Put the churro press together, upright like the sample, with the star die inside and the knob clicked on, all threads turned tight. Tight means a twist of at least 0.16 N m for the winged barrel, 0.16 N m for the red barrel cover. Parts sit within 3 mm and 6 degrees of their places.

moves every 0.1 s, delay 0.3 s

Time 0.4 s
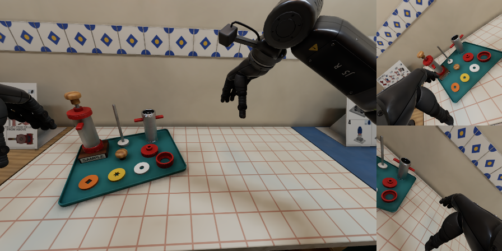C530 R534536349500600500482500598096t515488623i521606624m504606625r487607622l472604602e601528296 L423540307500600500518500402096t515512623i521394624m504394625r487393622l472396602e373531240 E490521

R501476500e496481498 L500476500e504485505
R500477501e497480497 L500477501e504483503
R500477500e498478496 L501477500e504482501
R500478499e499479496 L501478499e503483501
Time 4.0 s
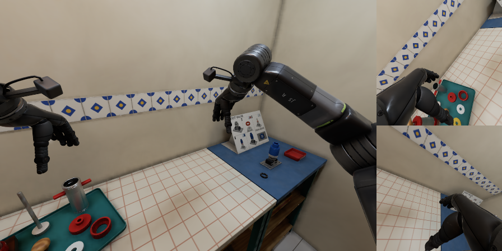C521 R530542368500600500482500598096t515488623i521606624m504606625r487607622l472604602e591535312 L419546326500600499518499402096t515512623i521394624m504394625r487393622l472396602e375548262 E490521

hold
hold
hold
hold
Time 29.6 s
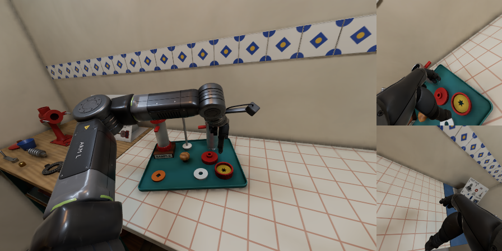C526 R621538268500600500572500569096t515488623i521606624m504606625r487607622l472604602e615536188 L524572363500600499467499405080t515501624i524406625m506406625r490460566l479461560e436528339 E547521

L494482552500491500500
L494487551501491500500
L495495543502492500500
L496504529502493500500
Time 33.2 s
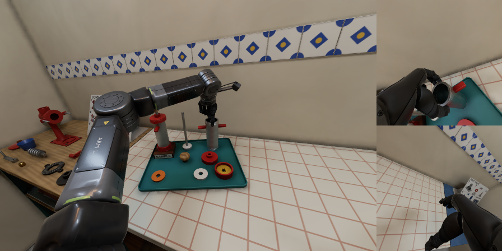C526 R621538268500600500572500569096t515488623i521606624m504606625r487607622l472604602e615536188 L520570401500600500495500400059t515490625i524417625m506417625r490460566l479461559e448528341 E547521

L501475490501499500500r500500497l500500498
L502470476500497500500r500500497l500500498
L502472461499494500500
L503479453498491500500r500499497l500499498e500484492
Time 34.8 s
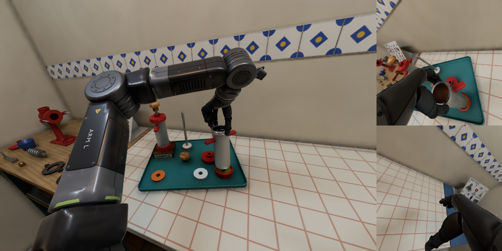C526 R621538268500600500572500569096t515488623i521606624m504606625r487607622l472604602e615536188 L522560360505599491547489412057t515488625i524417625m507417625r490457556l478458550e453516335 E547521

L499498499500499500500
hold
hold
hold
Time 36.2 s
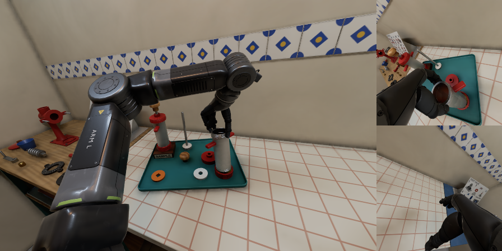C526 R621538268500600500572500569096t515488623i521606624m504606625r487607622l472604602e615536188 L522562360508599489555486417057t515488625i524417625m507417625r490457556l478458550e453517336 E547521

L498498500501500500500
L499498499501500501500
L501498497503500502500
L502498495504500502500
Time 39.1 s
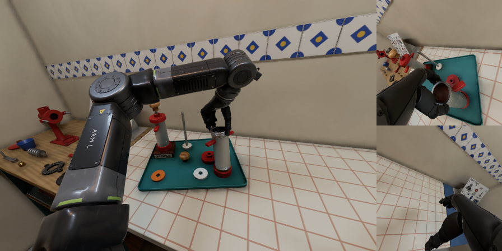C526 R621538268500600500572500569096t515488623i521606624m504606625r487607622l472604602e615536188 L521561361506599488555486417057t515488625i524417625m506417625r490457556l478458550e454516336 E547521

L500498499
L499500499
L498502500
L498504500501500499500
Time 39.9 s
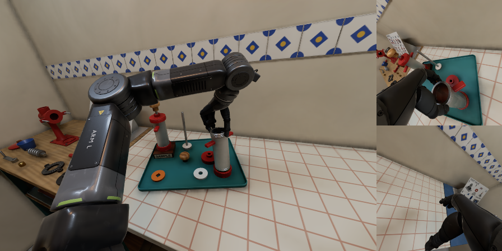C526 R621538268500600500572500569096t515488623i521606624m504606625r487607622l472604602e615536188 L521563361508599489555486417057t515488625i524417625m506417625r490457556l478458550e453517336 E547521

hold
L500498498501500501500
L501498496503500502500
L503498494505500503500
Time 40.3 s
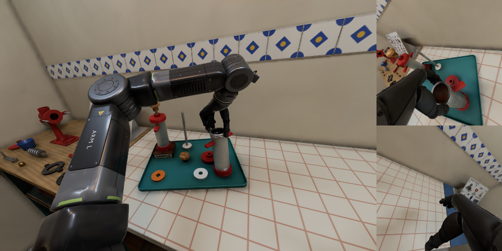C526 R621538268500600500572500569096t515488623i521606624m504606625r487607622l472604602e615536188 L521563362508599489554486417057t515489625i524417625m506417625r490457556l478458550e452518337 E547521

L504499493505500503500e509492496
L504499492505500503500
L503499492505500503500
L502499494504500503500
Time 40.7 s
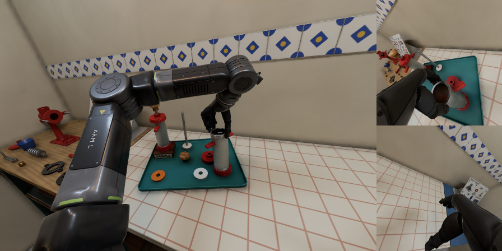C526 R621538268500600500572500569096t515488623i521606624m504606625r487607622l472604602e615536188 L522563361505600493555492417057t515488625i524417625m506417625r490457556l478458550e454517336 E547521

L501500496
L501501498501500501500
L500503498
L500504499
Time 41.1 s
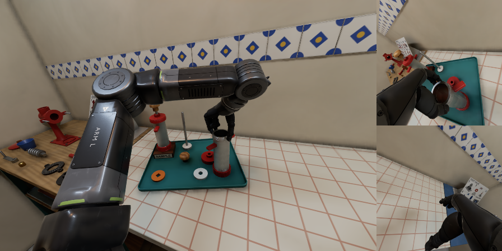C526 R621538268500600500572500569096t515488623i521606624m504606625r487607622l472604602e615536188 L523564359500600499555499416057t515488625i524417625m506417625r490457556l478458550e457515335 E547521

hold
hold
hold
L499505499500507500500
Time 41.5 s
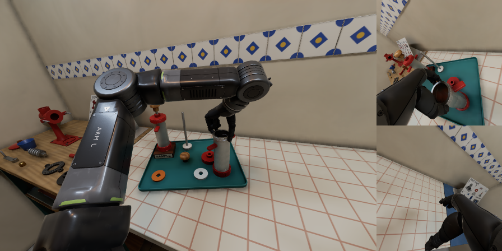C526 R621538268500600500572500569096t515488623i521606624m504606625r487607622l472604602e615536188 L523564359500600500555500417056t514488624i524417625m506417625r490457556l478458550e458515335 E547521

L499506499500516500500
L499507499499533500500
L498507499499547500500e458517505
L498507499499556500500e450524504
L498507499499558501500e450530503
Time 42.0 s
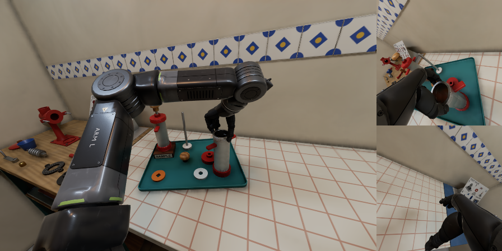C526 R621538268500600500572500569096t515488623i521606624m504606625r487607622l472604602e615536188 L523564359500600501550500413056t514488624i524417625m506417625r490457556l478458550e456515336 E547521

L498507499500558501500e454534502
L498507499500557500500e462535501
L498507499499556500500e470531500
L498507499499554500500e481524500
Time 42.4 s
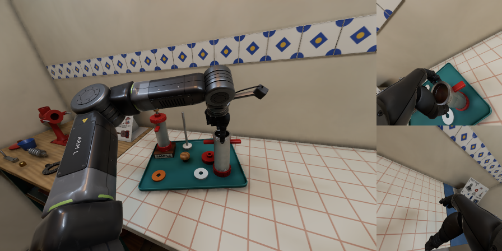C526 R621538268500600500572500569096t515488623i521606624m504606625r487607622l472604602e615536189 L523564359500600500476500403056t514488624i524417625m505417625r490457556l478458550e438524337 E547521

L498507500500553500500
L498507500500553500500
L499507500499553500500
L499507500499554501500
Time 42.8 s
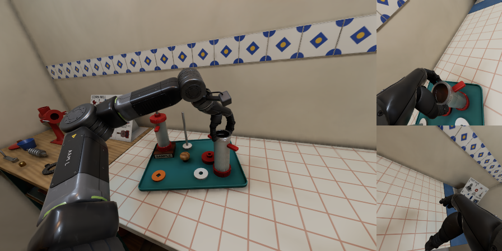C526 R621538268500600500572500569096t515488623i521606624m504606625r487607622l472604602e615536188 L523565359500600500415500447056t514488624i524417625m505417625r490457556l478458550e427534337 E547521

L499507500499556501500
L499507500499557500500
L499507501499558500500
L499507501500558501500e554499508
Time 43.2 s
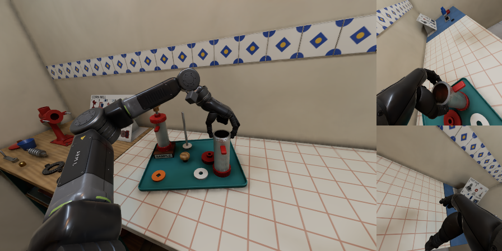C526 R621538268500600500572500569096t515488623i521606624m504606625r487607622l472604602e615536188 L523565359500600500402500519056t514488624i524417625m505417625r490457556l478458550e431538340 E547521

L500507500500550501500e547494502
L499506500499537501500e536495500
L499506500499527501500e526498499
L499506500500523501500e522496498
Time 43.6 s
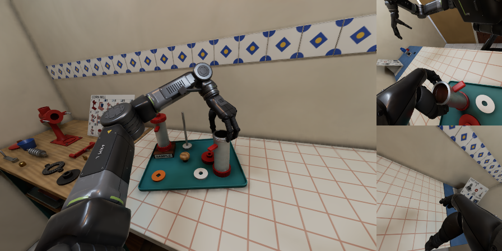C526 R621538268500600500572500569096t515488623i521606624m504606625r487607622l472604602e615536188 L523565360500600500446500584056t514488624i524417625m506417625r490457556l478458550e450537345 E547521

L500507500500522501500e520484493
L499506500500519501500e517476490
L499506501e510484493
Le503495497
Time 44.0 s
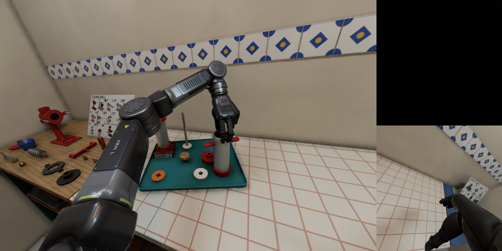C526 R621538268500600500572500569096t515488623i521606624m504606625r487607622l472604602e615536188 L523565359500600500487500599056t514489624i524417625m506417625r490457556l478458550e462534344 E547521

L499506501500501500500
hold
hold
L499502500t503463492i498520498m500518496e502498500
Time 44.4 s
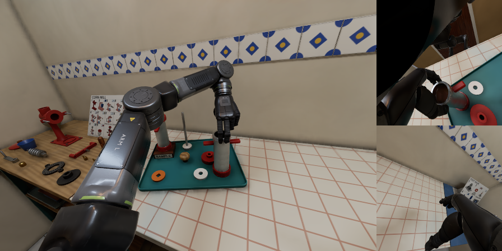C526 R621538268500600500572500569096t515488623i521606624m504606625r487607622l472604602e615536189 L523565360500600500504500600056t514489624i524417625m506417625r490457556l478458550e467527341 E547521

L499500501t501484499i499508500m500508499e503493497
L499499500t500501500i500499500m500500501e502493497
Lt500501500m500499500
Lt500501500i500498500m500498500
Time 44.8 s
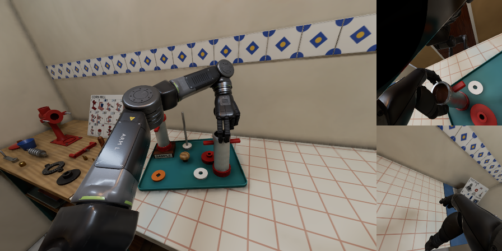C526 R621538268500600500572500569096t515488623i521606624m504606625r487607622l472604602e615536188 L523565360500600500505500600057t514489624i524417625m506417625r490457556l478458550e467526341 E547521

L499500500500498500500t500501500i500498500m500498500
L499499500500492500500t500504500i500496500m500496500
L500499499500483500500t501509500i500490500m500490500r500501502l500501501e486506504
L499499499500468500500m500490500r500502506l500501504
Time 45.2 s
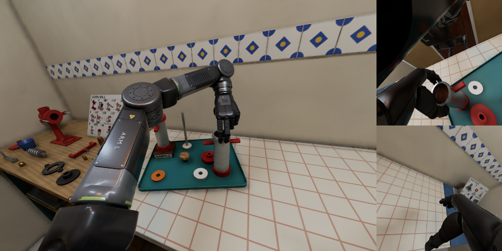C526 R621538268500600500572500569096t515488623i521606624m504606625r487607622l472604602e615536188 L523565359500600500505500600061t514491624i524415625m506415625r490457556l478458550e467524340 E547521

L499499499500455500500t501505500i500496500m501495500r500502505l501502507e455511504
L498499499500448499500t500501500i500501500m501501500r500502507l501502506e447514503
L499499499500446499500t500499500i500503500m500503500l500500502
L500498499500446499500r500500504l500500502
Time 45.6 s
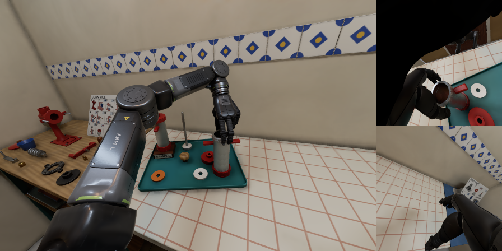C526 R621538268500600500572500569096t515488623i521606624m504606625r487607622l472604602e615536188 L523565359499600500480500598078t515499625i524406625m506406626r490458558l478459552e461526341 E547521

L500498498500446499500r500500502
L500498498501446499500e459501487
L500499499501447499500
L500499498500449499500l501500501
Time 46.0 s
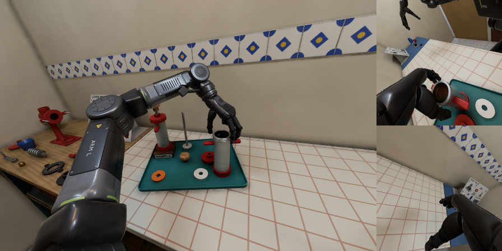C526 R621538268500600500572500569096t515488623i521606624m504606625r487607622l472604602e615536188 L523565360499600500419499558077t515499625i524408625m506407626r490460565l478460557e440530340 E547521

L500499498500452499500e488501495
L500499498500452500500e498504501
L501499499500452500500l500501501e509502505
L501498500500451500500
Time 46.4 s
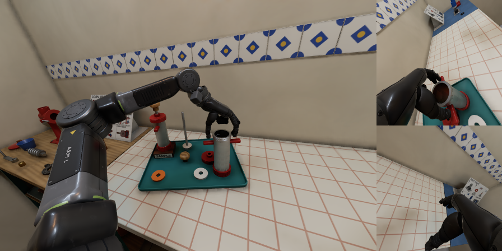C526 R621538268500600500572500569096t515488623i521606624m504606625r487607622l472604602e615536188 L523565359499600500401499487077t515499625i524408625m506407626r490460566l478460559e426530335 E547521

L501498499500449500500
L500498499501446500500
L500499498501445501500e541468498
L500499499500446501500
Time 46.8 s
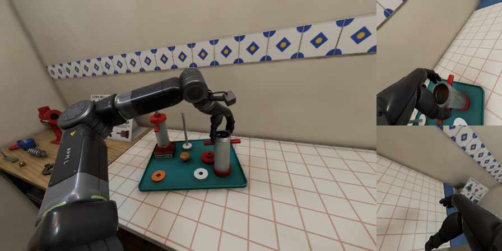C526 R621538268500600500572500569096t515488623i521606624m504606625r487607622l472604602e615536188 L523565360500600499431499427076t515499625i524408625m506407626r490460566l479461560e428530336 E547521

L499498499500446501500
L499499499500446501500e550476492
L499500499500447501500
L499498499500447501500e546488492
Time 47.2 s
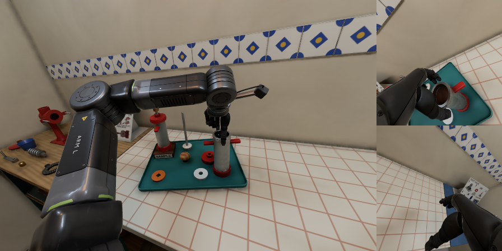C526 R621538268500600500572500569096t515488623i521606624m504606625r487607622l472604602e615536188 L523565360501600500501500400076t515499625i524408625m506407626r490460566l479461560e443519336 E547521

L499499499499446501500
L500499499500458500500e533496493
L499500499500479500500
L499498499500494500500
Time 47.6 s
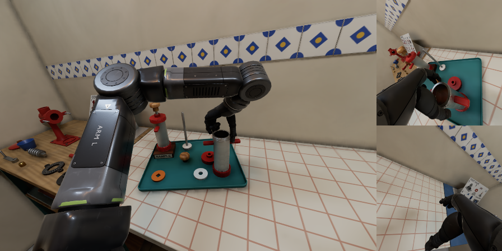C526 R621538268500600500572500569096t515488623i521606624m504606625r487607622l472604602e615536188 L523565360501600500570500428076t515499625i524408625m506407626r490460566l479461560e462512333 E547521

L498498499
hold
hold
hold
